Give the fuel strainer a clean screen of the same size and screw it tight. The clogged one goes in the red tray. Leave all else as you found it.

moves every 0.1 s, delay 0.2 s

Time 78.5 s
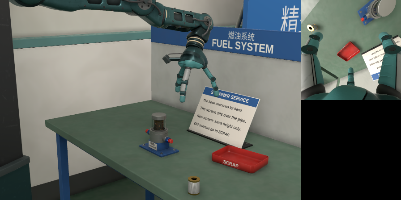C515 R540581582500600500546500589148t500416653i573542653m427542653e494503566

hold
Rt500506500i495497500m505497500
R500500500500501500500t500512500i490494500m510494500
Rt500511500i490494500m510494500
Rt500509500i491495500m509495500
Rt500506500i491495500m509495500
Rt500505500i491495500m509495500
Rt500505500i491495500m509495500
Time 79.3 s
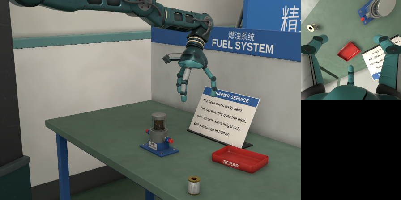C515 R541581582500600500547500588123t500430653i560535653m440535653e494504566

Rt500507500i491495500m509495500
Rt500508500i491495500m509495500
Rt500508500i492495500m508495500
Rt500508500i496498500m504498500
Rt500508500i497498500m503498500
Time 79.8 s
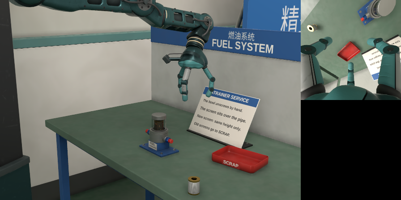C515 R540581582500600500547500588096t500440653i547527653m453527653e494504566

Rt500497500
Rt500507499i486492497m514492497
R501500501500501499500t500504500i499500500m501500500
R503501502500502497500t500504500i502501500m498501500
R506503503500504495500t500501500
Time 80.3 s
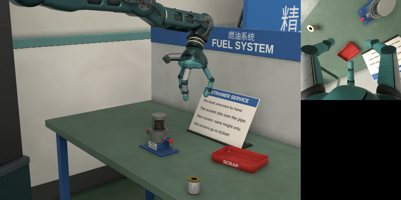C515 R541581582500600500547500588076t500448653i537522652m463522652e494504566

R509504505501506493500
R511505506501508492500
R513505507501510490500
R514507508501512488500
R516506510502514486500
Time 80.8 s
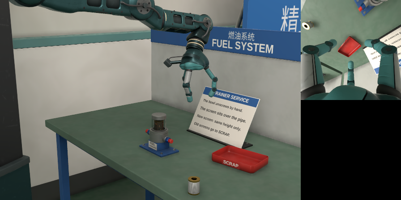C515 R545583584512599500556493582081t500451653i542524652m458524652e494506566

R517505510503516485500
R518504510503518484500
R518505509504520483500
R517504509505522483500
R515502508506524483500
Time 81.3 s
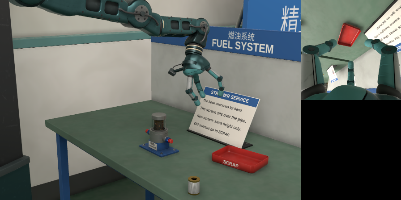C515 R555585589538592497573472562081t500451653i542524652m458524652e492513567

R512502507508526483500
R508502506509528483500
R504502505510529485500
R501502505511530486500
R497504504512531487500
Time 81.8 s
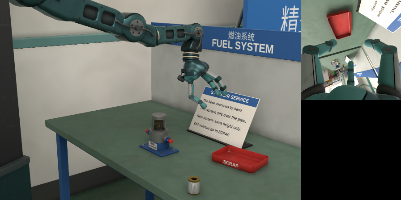C515 R562586593561578483579441517081t500451653i542524652m458524652e487523568

R493505504514532489500
R488506504515533490500
R484507505516532492500
R481509506517532494500
R478509508518531496500
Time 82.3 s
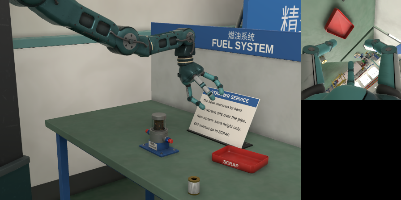C515 R558589595560571464557430457081t500451653i542524652m458524652e481534568

R476510510518530499500
R474511511518529501500
R473510513518528502500
R473510515518527503500
R473508517518525504500
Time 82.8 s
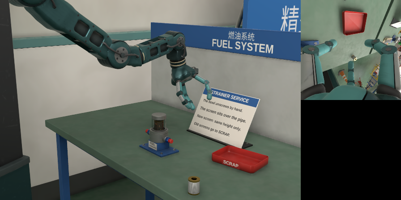C515 R545595600540583461517451414081t500451653i542524652m458524652e474544566

R473507517517523505500
R475505517516520506500
R477504518515518507500
R478502517514516507500
R481501516512514506500
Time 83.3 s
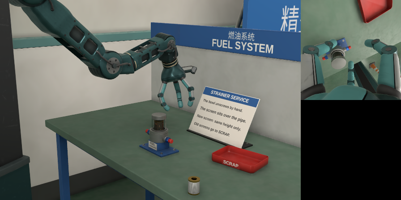C515 R530599610518596477479481404081t500451653i542524652m458524652e468552564

R483500514511512506500
R485499512510510505500
R488499509508508504500
R491499507505506504500
R494499505503504503500
